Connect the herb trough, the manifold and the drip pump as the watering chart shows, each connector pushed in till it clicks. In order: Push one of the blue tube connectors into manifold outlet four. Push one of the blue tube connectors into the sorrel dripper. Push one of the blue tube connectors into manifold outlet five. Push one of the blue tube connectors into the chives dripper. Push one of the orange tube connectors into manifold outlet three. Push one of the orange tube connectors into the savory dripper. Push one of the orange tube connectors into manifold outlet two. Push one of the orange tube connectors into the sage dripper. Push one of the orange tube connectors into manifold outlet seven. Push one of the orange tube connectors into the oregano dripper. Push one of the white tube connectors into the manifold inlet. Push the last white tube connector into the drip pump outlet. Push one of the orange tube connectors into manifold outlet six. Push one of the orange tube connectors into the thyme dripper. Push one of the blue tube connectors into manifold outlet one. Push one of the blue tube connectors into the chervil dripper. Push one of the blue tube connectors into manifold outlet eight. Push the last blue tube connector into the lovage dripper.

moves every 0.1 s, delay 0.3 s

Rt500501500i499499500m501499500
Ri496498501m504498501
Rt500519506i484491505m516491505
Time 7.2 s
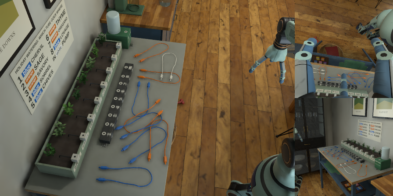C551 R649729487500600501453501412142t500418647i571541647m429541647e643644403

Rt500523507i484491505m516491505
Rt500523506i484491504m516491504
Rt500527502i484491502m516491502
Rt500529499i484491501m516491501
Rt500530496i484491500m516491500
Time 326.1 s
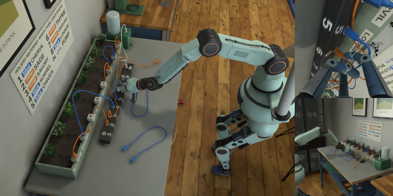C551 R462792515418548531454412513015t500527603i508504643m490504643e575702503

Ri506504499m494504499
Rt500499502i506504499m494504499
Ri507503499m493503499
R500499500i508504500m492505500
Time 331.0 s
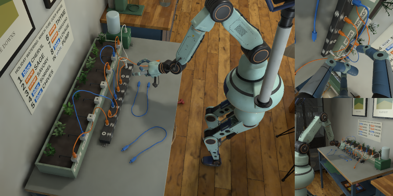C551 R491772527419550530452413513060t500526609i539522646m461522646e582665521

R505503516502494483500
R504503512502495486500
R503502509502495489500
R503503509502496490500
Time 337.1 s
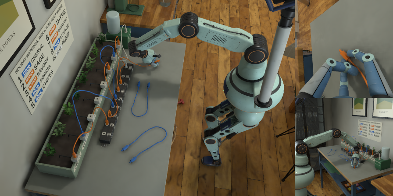C551 R518803583552575541441566454024t500526609i515509647m485509646e557708545

Ri500502501m501503501
Rm501503501
hold
Ri499501500
Rt500501497i493497500m507498501
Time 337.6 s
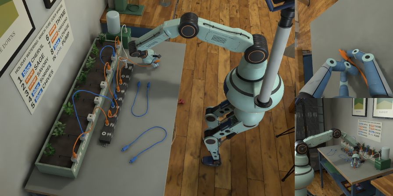C551 R518803583552575541441566454024t500526609i515509647m485508647e556708545

Ri486492493m514493493
Ri487493492
Ri488496493m511496492
Ri492502496m507501496
Rm507502497
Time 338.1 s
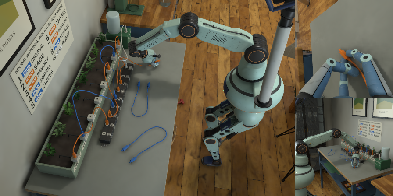C551 R518803583552575541441566454019t500527607i513505647m488505647e557708545

hold
Rt500500497i493501497
hold
hold
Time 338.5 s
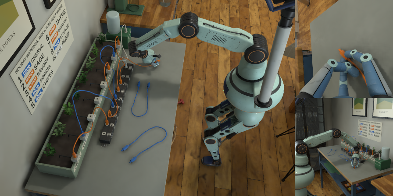C551 R518803583552575541441566454018t500527606i511504645m489504645e556708545

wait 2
Ri486494491m514494491
Rt500500501
Ri486495492m514495492
Rt500500502i486498493m514498493
Rt500500501
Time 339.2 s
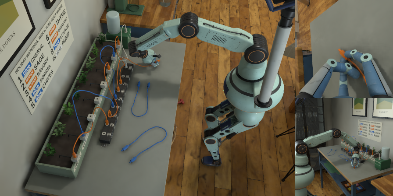C551 R518803583552575541441566454017t500527603i511503644m489503644e556708545

Rt500500498
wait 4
R499488497
R496475494t500500501
R493459489t500500502
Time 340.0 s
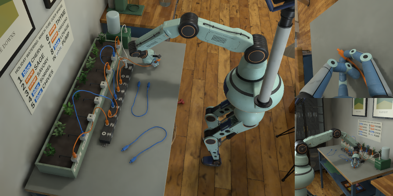C551 R518803583552575541441566454017t500527603i511501643m489501643e556708545

R491447486
R490441484
R489441482499500501500t500500498
R485447476498501504500
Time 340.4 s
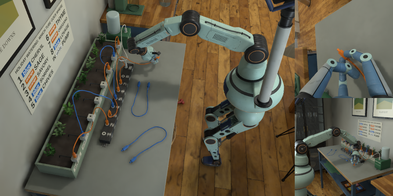C551 R516793581552575541441566454017t500527604i511501643m489501643e558702544

R480453468498503507500
R476467459496505512500
R472482453494505517500
R470492450493506519500
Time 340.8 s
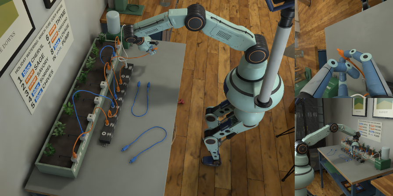C551 R511768572549578540438563453017t500527603i511501643m489501643e562692539

R469498448492507521500
R470501448492507521500
R470501447493506522500
R469502447493506522500
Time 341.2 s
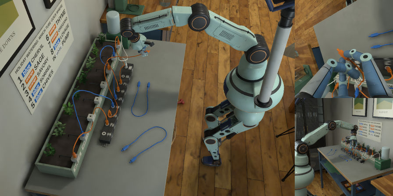C551 R499758552532590530423543454017t500527602i511501643m489501643e564687532

R469501447492507522500
R469502448492507522500
R470502448492506522500
R470502448492506522500
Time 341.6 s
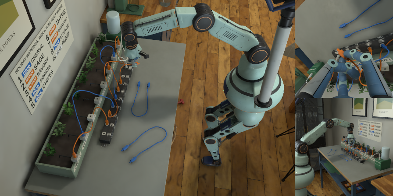C551 R485759529505598519410512459017t500527602i511501643m489501643e567683525

R469502447492506523500
R468503446492506523500
R469504446492506522500
R469503446492506523500
